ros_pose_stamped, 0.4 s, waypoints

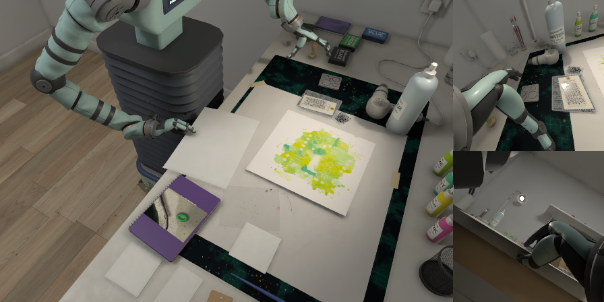R 230 -218 -5, 80 35 -48, 51 1 86, 10, tips 13 23 104, 14 54 104, 5 37 61. L 469 187 114, 23 -30 -93, -84 -55 -3, 81, tips 13 31 89, 18 -110 90, 4 -111 91. Camera 689 -777 776, -32 55 -78, 87 49 -1
right_pose: {position: {x: 0.2299, y: -0.2176, z: -0.0051}, orientation: {x: 0.542, y: 0.669, z: 0.450, w: 0.237}}
right_gripper: {position: 0.0097}
right_thumb: {thumb_x: 0.0133, thumb_y: 0.0230, thumb_z: 0.1035}
right_index: {index_x: 0.0135, index_y: 0.0541, index_z: 0.1042}
right_middle: {middle_x: 0.0051, middle_y: 0.0366, middle_z: 0.0612}
left_pose: {position: {x: 0.4693, y: 0.1869, z: 0.1141}, orientation: {x: 0.862, y: -0.469, z: 0.174, w: 0.078}}
left_gripper: {position: 0.0806}
left_thumb: {thumb_x: 0.0125, thumb_y: 0.0314, thumb_z: 0.0891}
left_index: {index_x: 0.0178, index_y: -0.1101, index_z: 0.0896}
left_middle: {middle_x: 0.0035, middle_y: -0.1108, middle_z: 0.0908}

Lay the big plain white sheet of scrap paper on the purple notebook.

right_pose: {position: {x: 0.2296, y: -0.2181, z: -0.0027}, orientation: {x: 0.544, y: 0.667, z: 0.449, w: 0.238}}
right_gripper: {position: 0.0066}
right_thumb: {thumb_x: 0.0129, thumb_y: 0.0259, thumb_z: 0.1043}
right_index: {index_x: 0.0128, index_y: 0.0537, index_z: 0.1055}
right_middle: {middle_x: 0.0051, middle_y: 0.0366, middle_z: 0.0621}
left_pose: {position: {x: 0.4691, y: 0.1869, z: 0.1142}, orientation: {x: 0.862, y: -0.470, z: 0.174, w: 0.078}}
left_thumb: {thumb_x: 0.0120, thumb_y: 0.0310, thumb_z: 0.0894}
left_index: {index_x: 0.0178, index_y: -0.1106, index_z: 0.0898}
left_middle: {middle_x: 0.0036, middle_y: -0.1102, middle_z: 0.0915}
